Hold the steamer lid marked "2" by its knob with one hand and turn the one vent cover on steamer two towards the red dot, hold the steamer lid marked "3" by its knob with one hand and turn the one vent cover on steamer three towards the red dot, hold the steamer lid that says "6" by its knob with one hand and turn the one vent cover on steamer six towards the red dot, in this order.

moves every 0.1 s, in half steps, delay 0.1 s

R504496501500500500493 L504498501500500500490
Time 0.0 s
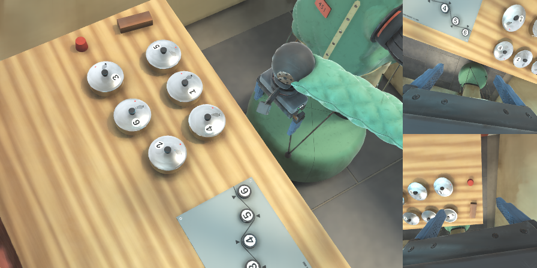C563 R428792510500600500438500579110e482761623 L561791411500600500439500579110e675758362

R507498493500502500500 L500500500
R515502484500504498487 L494506501500502502481
R523510469501506496500 L486514502497504504500
R533516455503508494493 L477520503497506506490
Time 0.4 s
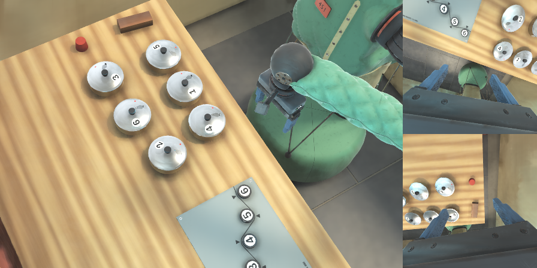C563 R430793508501600500440501580097e482760622 L560792412499600500439500579091e675758362

R544522440503512492500e487490443 L469528503497506508500
R551526431501516492493e487488437 L463534502496508510491
R556528424502516490500e485494429 L459536504496510510500
R559532420504516488493e484498423 L457538505494510511490
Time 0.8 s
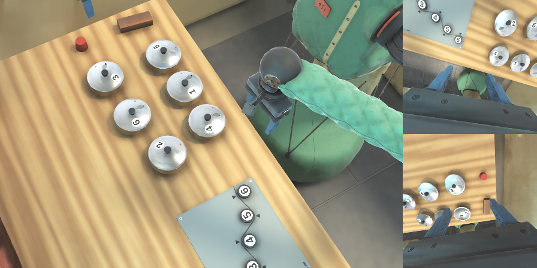C563 R439799494507600502449502586083e480758613 L552800412494600497444499583072e670760361

R559532418504518488500e484500421 L455538505494508511500
R561532418502518490494e486500419 L457540505496508512490
R561534418502518490500e488502419 L457540505496510512500
R561536418502518488493e489506415 L457542505494510511491
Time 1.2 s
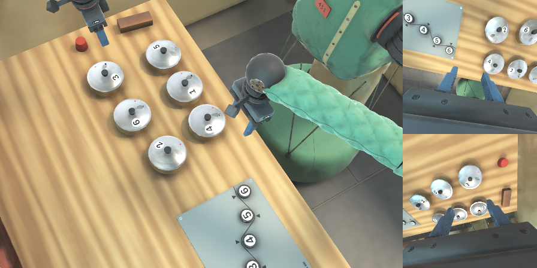C563 R452807476516599503461504592070e478757599 L541809413486599494450498587052e663763361

R559534418502518488500e489510415 L457542505494510511500
R557536420502518488493e491514416 L457540505496510510490
R559536420502518490500e493514414 L457542505496510510500
R559538420502518490493e493518414 L457542505494508511491
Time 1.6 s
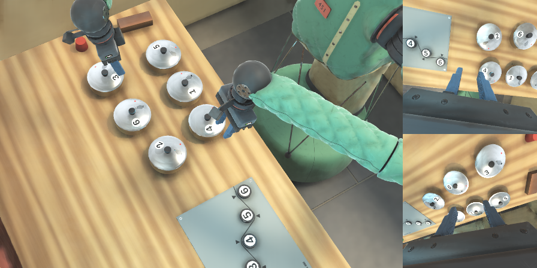C563 R465816458525597502474504597056e477757583 L531819414478597492457498590033e656766360

R559536422502516488500e495520414 L459542506494508511500
R559538422502516488495e497524413 L458544508494510511492
R557540422502518490500e499528415 L459546506494510511500
R559542422502518488500e499532413 L459546506494510511500
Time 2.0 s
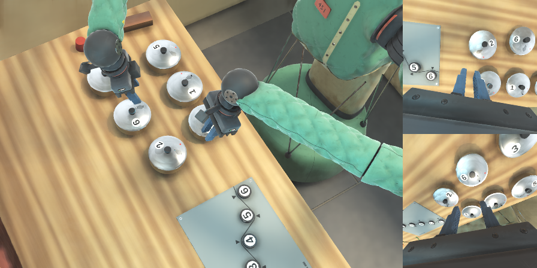C563 R477825440533594501487503599044e476759567 L521829415470595490463498593016e649771360

R553542429502518488500e500534419 L465544505496510510500
R551542435502516490500e501536425 L469542505496508510500
R545540444501514492500e503534432 L473538504496506510500
R540538454501512492500 L477534505497506508500
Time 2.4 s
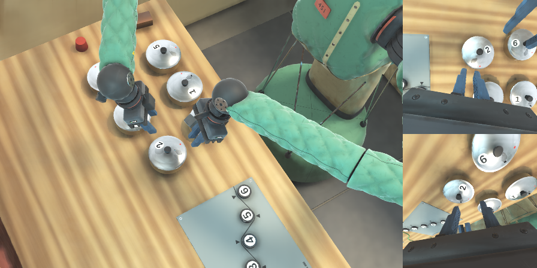C563 R489835424541591499500501600044e477764552 L513840415463592489470499595016e643776359

R530534464501510494500 L485528504497506506500
R524532473501510496500 L489524504497506506500
R514524486 L493516503
R509516495498504498500 L495510503497502504500
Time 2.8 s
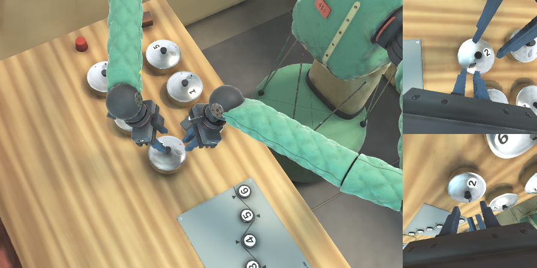C563 R495843416544590497508500600044e477769544 L510846415459590489474500597016e641780359

R504508501
R502502502 L502500502
L502498502
hold
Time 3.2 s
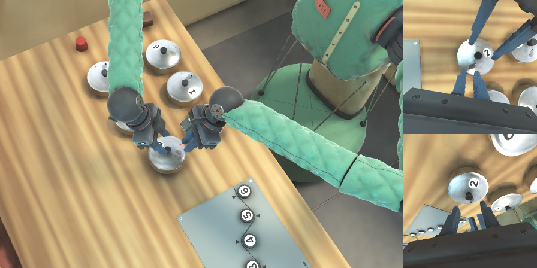C563 R496845416545589496509500600044e477770543 L510848415457590489475500597016e641781358

hold
hold
R499496504
R501494506 L501494504
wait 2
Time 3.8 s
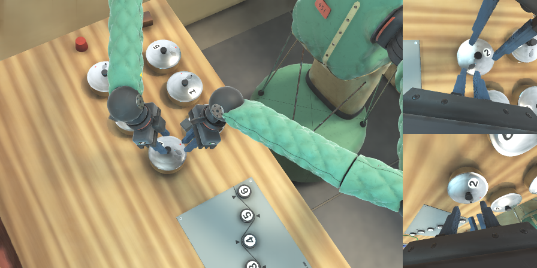C563 R496845416545589496509500600044e477770544 L510847416457590489475500597016e641781358

L499496504
hold
R500498502 L500498502
R502508502 L498506502e488506502
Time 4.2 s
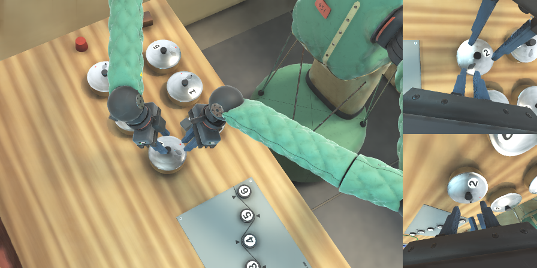C563 R496845416545589496509500600044e477770544 L509847416457590489474500597016e641781359

R506520501500500498496 L494514501
R508528501 L492518501
R508532501500502500492e499522480 L492522501502502498500
R508528501 L496520501
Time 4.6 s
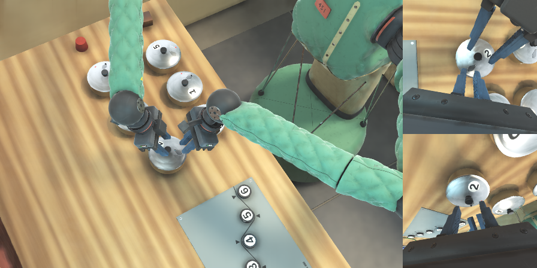C563 R497850416546589496509500600036e476773543 L508851416458590489475500597016e639782359

R508520501500500500495 L498512500
R506512503 L498506502
R504508503 L498504502
hold
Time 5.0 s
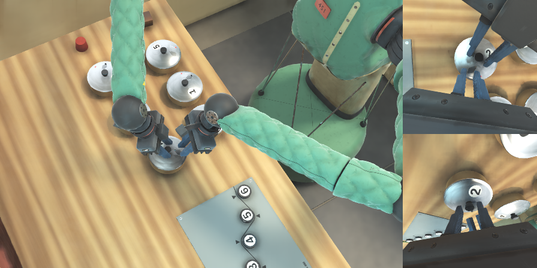C563 R498855416546589496510500600031e476774542 L507854415458590490475499597016e638784359

hold
R500496502500500500479
hold
hold
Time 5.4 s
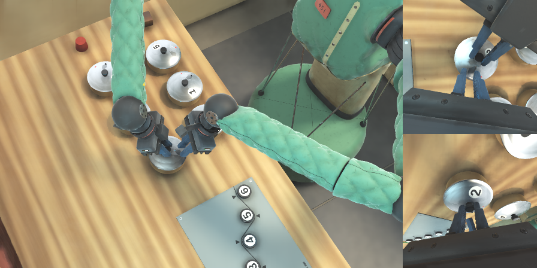C563 R498855416546589496510500600019e476775542 L507854415458590490475499597016e638784359

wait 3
L500506502498500502500
L498514502
L495512503
L497506506
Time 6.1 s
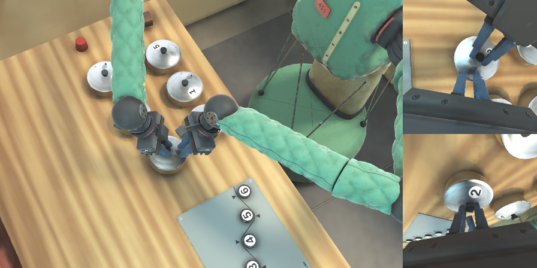C563 R498855416546589496510500600019e476775542 L507856415457590489475500597016e638785358

L500502510
L502498514
L503496517
L503498519
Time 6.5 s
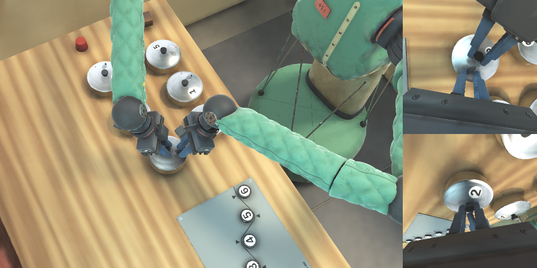C563 R498855416546589496510499600019e476775542 L506858416457590489475500597016e636786359

L503498521
L501498520
L497496520
L493496517
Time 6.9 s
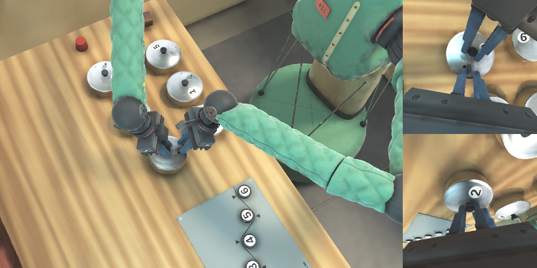C563 R498855416546589496510500600019e476775542 L507858420457590489475500597016e635785359

L494496513
L495496509e483500505
L497498508
L499496506
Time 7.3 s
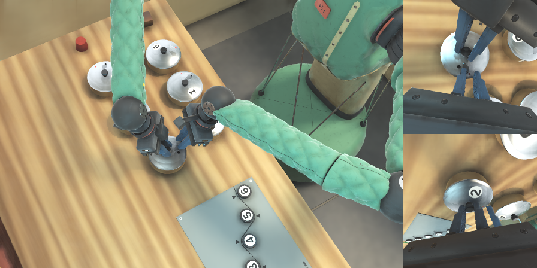C563 R498855416546589496510500600019e476775542 L505858423457590489475500597016e632785360

L499498504
hold
L502494502
L506486501
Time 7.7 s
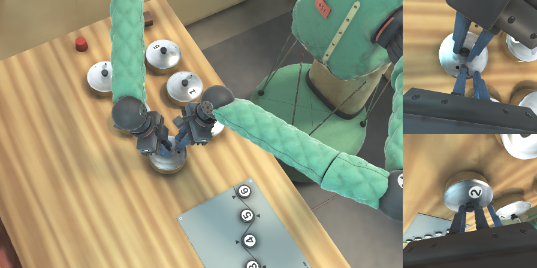C563 R498855416546589496510500600019e476775542 L505858423457590489475500597016e631784361

L510470502
L512460502
L508472501
hold
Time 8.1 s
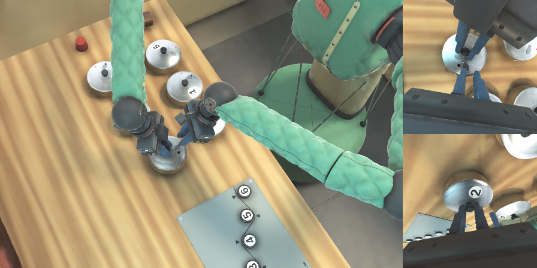C563 R498855416546589496510500600019e476775542 L507853423457590489475500597016e634782360

L500498502
hold
R502496502500500500515
hold
